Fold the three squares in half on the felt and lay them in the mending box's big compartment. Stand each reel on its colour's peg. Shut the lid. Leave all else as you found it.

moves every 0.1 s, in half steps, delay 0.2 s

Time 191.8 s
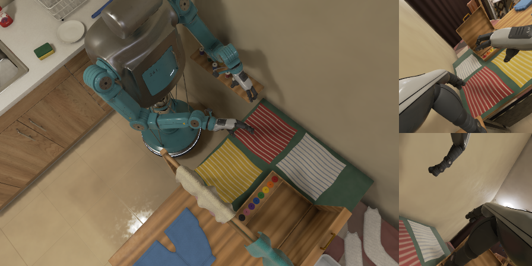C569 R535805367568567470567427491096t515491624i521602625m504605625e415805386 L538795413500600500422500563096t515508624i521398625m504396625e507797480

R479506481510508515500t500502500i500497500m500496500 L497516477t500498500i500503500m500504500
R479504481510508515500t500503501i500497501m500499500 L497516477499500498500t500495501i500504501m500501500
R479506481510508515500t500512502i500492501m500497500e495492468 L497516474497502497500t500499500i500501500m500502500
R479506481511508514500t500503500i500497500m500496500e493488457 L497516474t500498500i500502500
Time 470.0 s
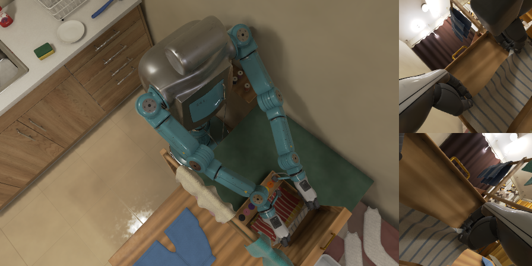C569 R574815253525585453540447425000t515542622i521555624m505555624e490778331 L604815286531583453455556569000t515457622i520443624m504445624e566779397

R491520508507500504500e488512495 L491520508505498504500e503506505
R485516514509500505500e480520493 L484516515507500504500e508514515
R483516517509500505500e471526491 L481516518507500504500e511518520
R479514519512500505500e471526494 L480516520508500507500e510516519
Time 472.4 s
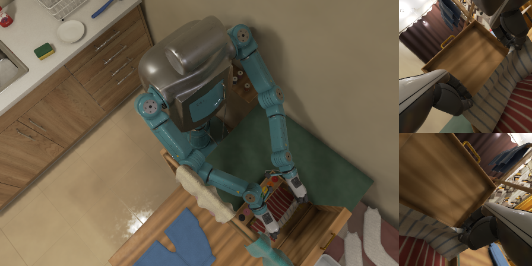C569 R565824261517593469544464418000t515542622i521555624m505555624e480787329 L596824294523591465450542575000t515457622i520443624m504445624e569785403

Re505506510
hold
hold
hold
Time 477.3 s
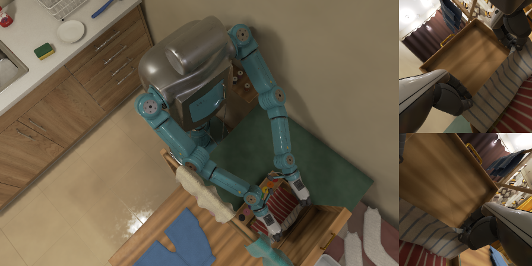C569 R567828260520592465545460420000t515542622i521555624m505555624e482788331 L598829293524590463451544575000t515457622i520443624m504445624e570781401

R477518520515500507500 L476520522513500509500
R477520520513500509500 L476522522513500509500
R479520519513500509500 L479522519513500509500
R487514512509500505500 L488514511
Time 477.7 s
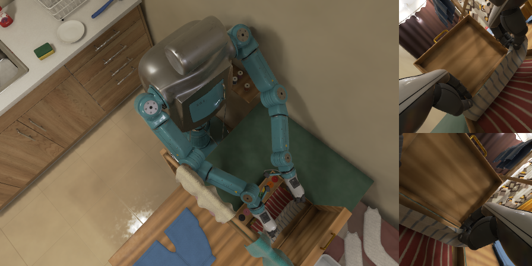C569 R562832265514596475547471417000t515542622i521555624m505555624e478792332 L593833298518594472449534580000t515457622i520443624m504445624e572783403

hold
L499500502
L500500500
hold
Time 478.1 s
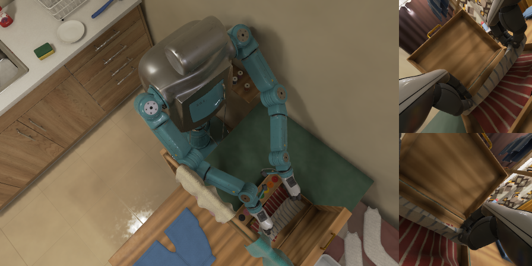C569 R560834267512597479548475416000t515542622i521555624m505555624e477793332 L591835300516595475449530581000t515457622i520443624m504445624e572783404

hold
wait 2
Re506502511
Re513506519
Re514508523
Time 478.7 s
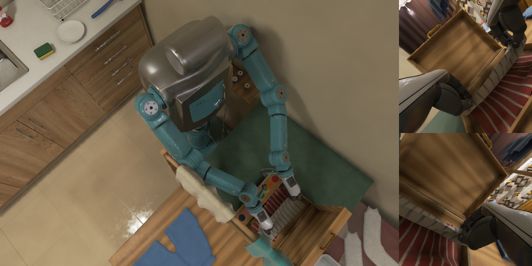C569 R560834267512597479548475416000t515542622i521555624m505555624e478793333 L591835299516595475449530581000t515457622i520443624m504445624e572783404

hold
hold
hold
hold
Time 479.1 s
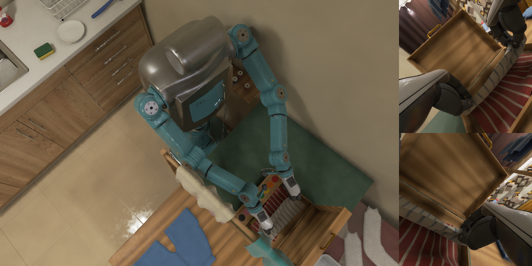C569 R560834267512597479548475416000t515542622i521555624m505555624e480794335 L591835300516595475449530581000t515457622i520443624m504445624e572783404

R491510508505500504500 L491510508505500504500
R481520516509500505500 L483522517509500505500
R479526519510500506500e483512498 L480526520510500506500
R481524516509500505500 L481524516510500506500
R485520511507500504500 L487522512509500505500
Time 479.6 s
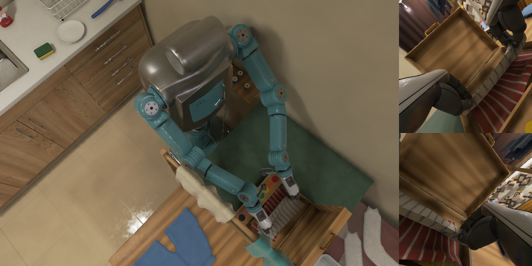C569 R557838270509598483549481415000t515542622i521555624m505555624e478796336 L588838302513597480448524582000t515457622i520443624m504445624e572784405

R492518509507500504500 L491520508505500504500
R495516506 L495518506503500503500
R497512503504500501500 L497514503503500503500
R497508500 L497508500
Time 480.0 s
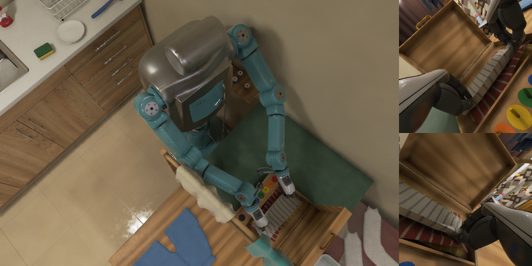C569 R555841272507599488549486414000t515542622i521555624m505555624e476797336 L586842304510598484447519583000t515457622i520443624m504445624e570786405

hold
hold
hold
Rt501508497i500493498 Lt501492497i500507498
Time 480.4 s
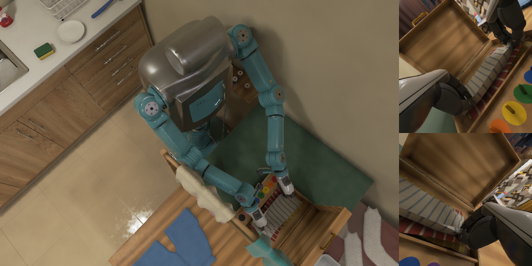C569 R554843272506599489549488414000t515542622i521555624m505555624e476797336 L586844305509598485447518583000t515457622i520443624m504445624e570786404

R499498502t501501500i500498500m499502501 L499500502t501499499i500503499m500498500
Rt500492502i500505501m499506502 L499498502t500509501i501496500m500494501
R499496502t500491502 Lt500510502i500496501m500495502
R500496500t500486502i500511501m500510501 L500496500t500515502i500490501m500491501
R500494500t500495500i500503500m500502500 L500494500t500507501i500496501m500497501
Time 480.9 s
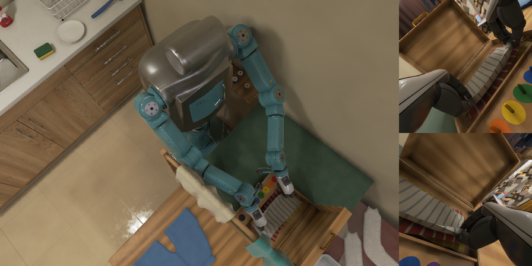C569 R554842272506599489549487414010t515535624i521560625m504560625e476797336 L585844305509598485447518583010t515465624i521440625m504440625e570786405

R501490498502500501500t500493500i500506500m500506500 L501492498503500500500t500508500i500494500m500494500
R503488497t500499500i500501500m500501500 L501488498t500502500i500498500m500498500
R505486497502500501500t500494500i500506500m500506500 L503484497502500501500t500505500i500495500m500495500
R507484495t500496500 L507482495502500501500
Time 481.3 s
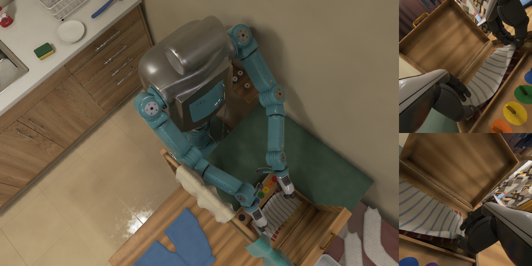C569 R554840272506599490549488414022t515528624i521565625m504565625e477796335 L586842305509599486447517583023t515472624i521434625m504434625e571785404

R511480491502500501500 L508480494
R515480486 L508478491
R520478480 L512474486
R524478478 L516474485
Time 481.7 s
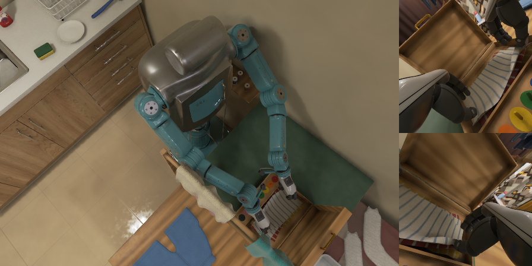C569 R557836269505599491549490414030t515525624i521569625m504569625e480792334 L587837303509599487447516583030t515475624i521431625m504431625e571783403

R516486485e516470485 L512484489
hold
hold
hold
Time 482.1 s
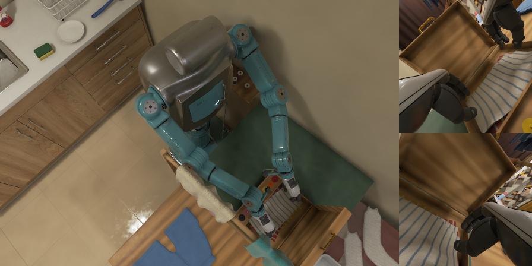C569 R560834267505599491549490414030t515525624i521569625m504570625e483787331 L589834301509599487447516583030t515476624i521431625m504431625e571780401

R495510493495502496500t500502500i500498500m500497500
R491518489491502495500t500504500m500499500
R489522488488502495500t501509498i500495499m500497499
R491520489490502494500t500504500i500496500m500496500
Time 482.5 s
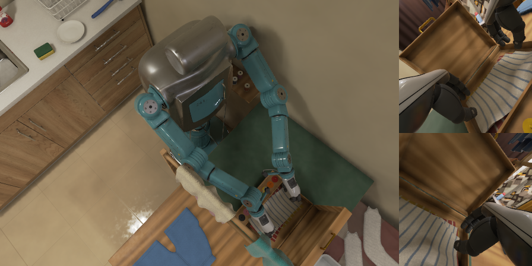C569 R558836265507599487548485414026t515527624i521568625m504568625e481789331 L589834301509599487447516583030t515476624i521431625m504431625e571780401

R492522493490502494500t500503500i500496500m500495500
R495520496490500494500m500496500
R498520499491500495500t500499500i500499500m500499500
R500520500493500496500t500505499i500497499m500498499
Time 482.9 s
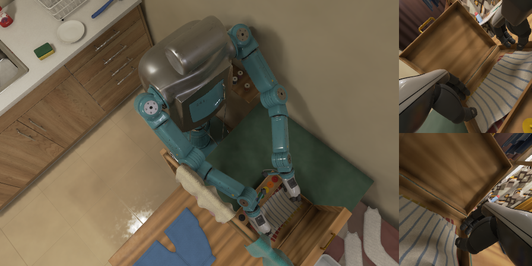C569 R557840264511597480547477415017t516531624i521563625m504563625e479792333 L589834301509599487447516583030t515476624i521431625m504431625e571780401

R500522503t500499500i500501500m501500500
R500522503497500497500t500505499i500497499m500498499
R500520500495500496500t501509497i500494498m500497499
R500518500t501513496i499491498m500496499
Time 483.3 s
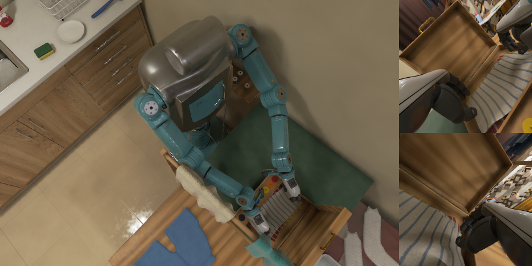C569 R557845264513596476546472416013t516534623i521561624m504562624e478794334 L589834301509599487447516583030t515476624i521431625m504431625e571780401

R500512500496500499500m500496499
R500508500496500499500t499491503i500506502m500502501
Rt499489504i501506503
R502500501498500499500i501505502
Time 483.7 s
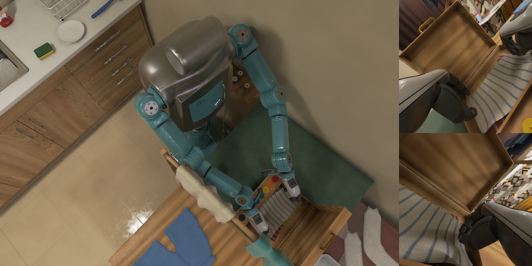C569 R557847263514595473546469416006t516538622i521559624m504559624e478794335 L589834301509599487447516583030t515476624i521431625m504431625e571780401

R500500500m500501501
hold
hold
hold
R500500500498500499500
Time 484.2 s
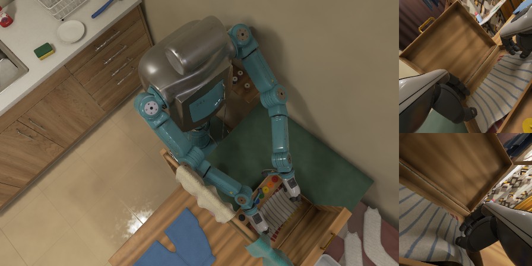C569 R557847263515595473545469417014t515533624i521561625m504562625e478795335 L589834301509599487447516583030t515476624i521431625m504431625e571780401

R503500500
R504500498496500499500t499499500
R505500497494500498500
R505502497
R508500497497500497500
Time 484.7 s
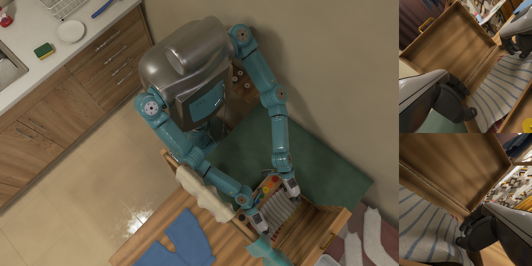C569 R558847263516594470545466418014t515532624i521561625m504561625e479795335 L589834301509599487447516583030t515476624i521431625m504431625e571780401

R510500495497500497500
R511500494494500498500t501500500
R512500492
R514500493497500497500e518476489
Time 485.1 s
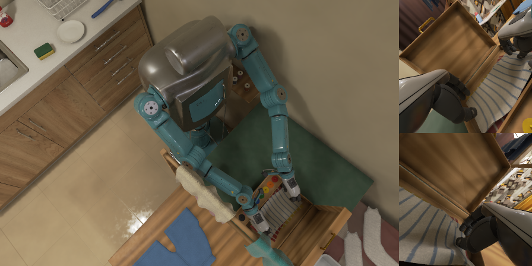C569 R560847262517593468544464418014t514532624i521561625m504561625e481792335 L589834301509599487447516583030t515476624i521431625m504431625e571780401

R514500493495500496500e520470489
R511500491e525470495
R507500495498500499500e518480500
hold
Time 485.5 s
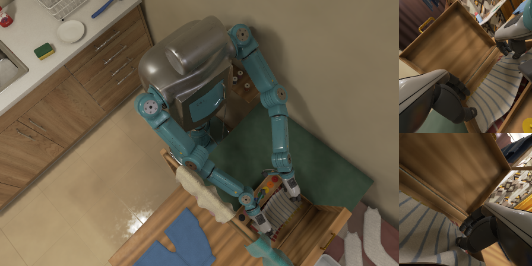C569 R563847260519592465544460420014t515532624i521561625m504561625e486786334 L589834301509599487447516583030t515476624i521431625m504431625e571780401

hold
R500500500
hold
R501494498t500500501 L502496501
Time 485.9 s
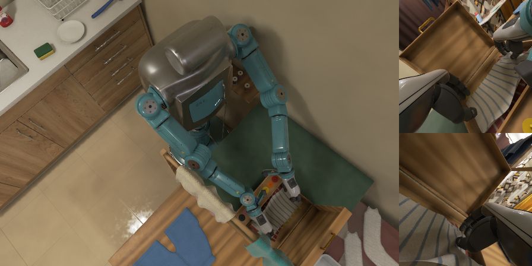C569 R563847260520591464544459420014t515532624i521561625m504561625e486786334 L589834301509599487447516583030t515476624i521431625m504431625e571780401

R501486498i500501500m500501500 L504492501500498500500
R501482498 L506488502
R500482500t500499500 L506488502
R503480500t500499499 L505488504500498500500
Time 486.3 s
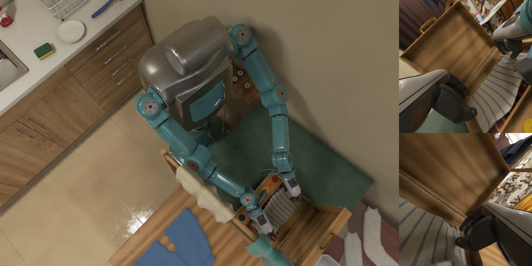C569 R563844260520591464544459420015t515532625i521562625m504562625e485787333 L590832302509599487446516583030t515476624i521431625m504431625e572780401

R503476500t500498499i500501500m500501500 L505488504
R506472500i500502500m500502500 L506488505500498500500
R508472499497498500500t500498500i500502500m500502500 L506486505
R511468502t500497500i500503500m500503500 L505486507500498500500
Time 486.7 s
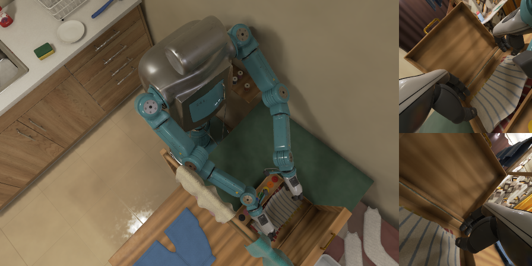C569 R564839260520591464544459420018t515530624i521563625m504564625e483789333 L591830303509599487445516582030t515476624i521431625m504431625e573779402

R515466505e499494492 L506486508
R517464504t500497500i500503500m500503500 L505486507500498500500
R519460503498500499500 L506486508500496500500
R523456507498498499500t500497500i500503500m500503500 L508484509
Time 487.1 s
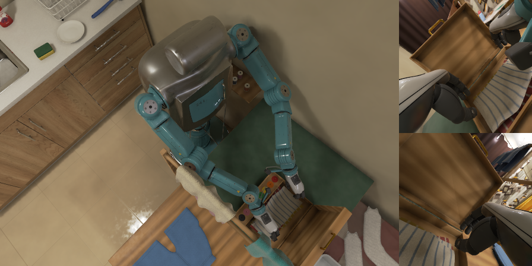C569 R568831260520591463544458421024t515527624i521566625m504567625e483787332 L592827304509599487444516581030t515476624i521431625m504431625e575779404

R522458506 L506486511
R515472505 L503490505
hold
L500500500
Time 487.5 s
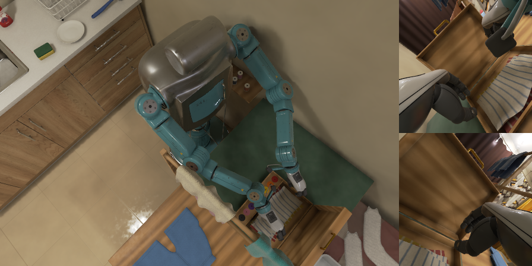C569 R571824261520591463545458421029t515525624i521569625m504569625e485785331 L593824306509599487443516581030t515476624i521431625m504431625e577779405

hold
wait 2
E494499
E476494
E448487
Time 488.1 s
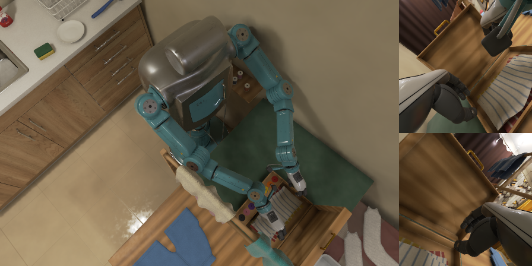C569 R571824261520591463545458421029t515525624i521569625m504569625e485785331 L593824306509599487443516581030t515476624i521431625m504431625e577779405

E416480
E388473
E365467
E350463
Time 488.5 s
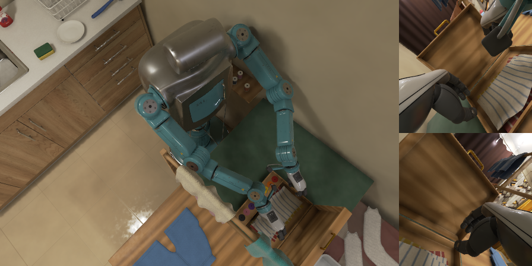C569 R571824261520591463545458421029t515525624i521569625m504569625e485785331 L593824306509599487443516581030t515476624i521431625m504431625e577779405

E344462
E346463
E358465
E378470
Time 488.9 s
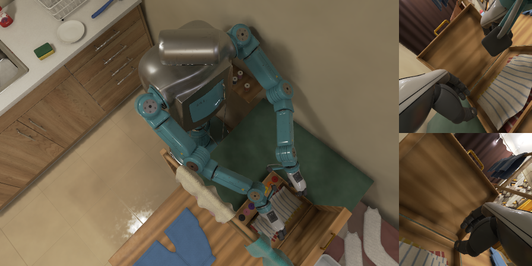C569 R571824261520591463545458421029t515525624i521569625m504569625e485785331 L593824306509599487443516581030t515476624i521431625m504431625e577779405

E405477
E437485
hold
hold
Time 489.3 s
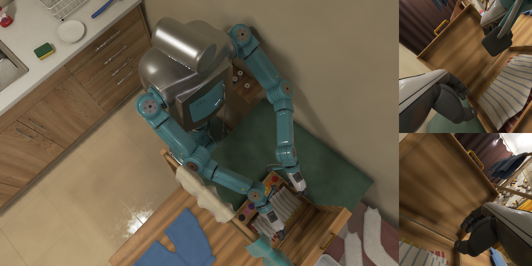C569 R571824261520591463545458421029t515525624i521569625m504569625e485785331 L593824306509599487443516581030t515476624i521431625m504431625e577779405

hold
hold
hold
hold
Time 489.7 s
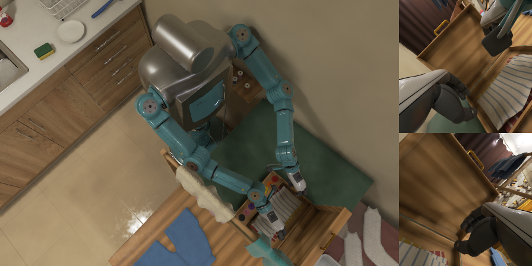C569 R571824261520591463545458421029t515525624i521569625m504569625e485785331 L593824306509599487443516581030t515476624i521431625m504431625e577779405

hold
E504500
E517500
E536500
E558500
E581500
E603500
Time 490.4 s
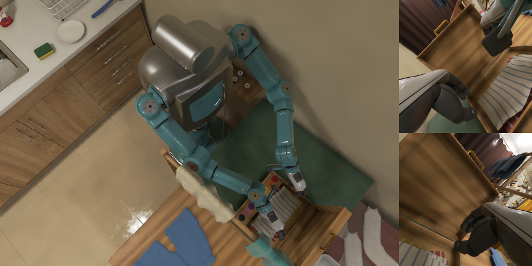C569 R571824261520591463545458421029t515525624i521569625m504569625e485785331 L593824306509599487443516581030t515476624i521431625m504431625e577779405

E623500
E640500
E654500
E666500
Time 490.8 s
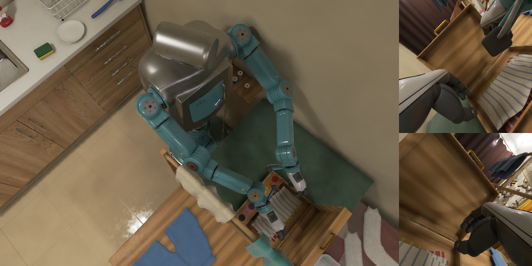C569 R571824261520591463545458421029t515525624i521569625m504569625e485785331 L593824306509599487443516581030t515476624i521431625m504431625e577779405

E675500
E680500
E681500
E678500
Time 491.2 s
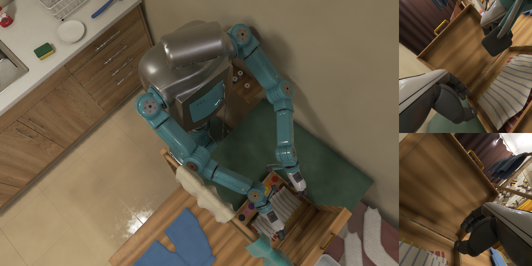C569 R571824261520591463545458421029t515525624i521569625m504569625e485785331 L593824306509599487443516581030t515476624i521431625m504431625e577779405

E673500
E663500
E651500
E636500
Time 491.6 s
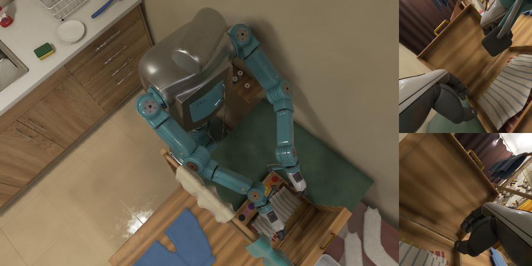C569 R571824261520591463545458421029t515525624i521569625m504569625e485785331 L593824306509599487443516581030t515476624i521431625m504431625e577779405

E618500
E597500
E574500
E550500
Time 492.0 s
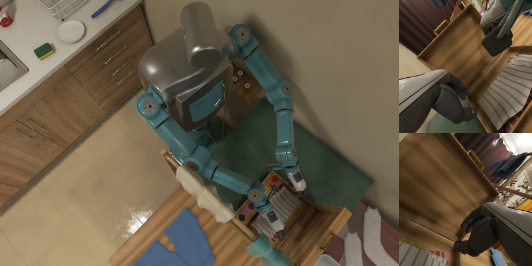C569 R571824261520591463545458421029t515525624i521569625m504569625e485785331 L593824306509599487443516581030t515476624i521431625m504431625e577779405

hold
hold
hold
hold
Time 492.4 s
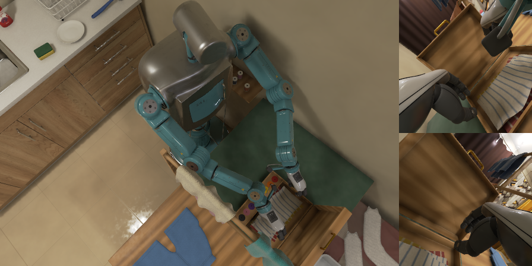C569 R571824261520591463545458421029t515525624i521569625m504569625e485785331 L593824306509599487443516581030t515476624i521431625m504431625e577779405

hold
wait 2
B498499501
B489497503
L500498500500498500500 B475493507
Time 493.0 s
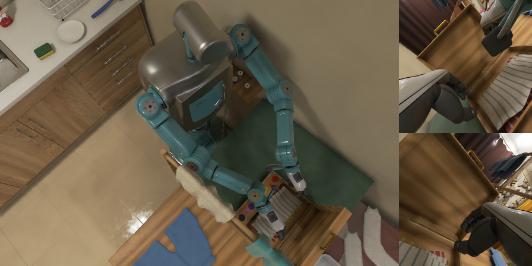C569 R571824262520591463545458421029t515525624i521569625m504569625e485785332 L593824306509599487443516581030t515476624i521431625m504431625e577779406

R496496502 L496496502 B462489512
B452486515
B447485517
B447485517
